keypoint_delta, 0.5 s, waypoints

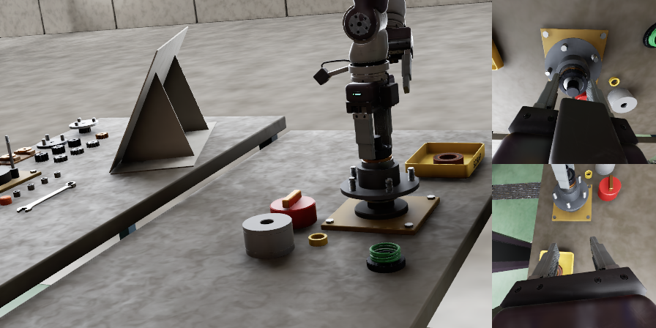R 248 330 1631, -17 77 -62, -96 0 26, 60. L 182 391 1405, 0 100 0, -59 0 -81, 54. Base. Camera 520, -3 27 96, 99 12 0

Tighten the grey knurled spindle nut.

R501500500498500500499500501 L500500500492499527506500474 B500500500
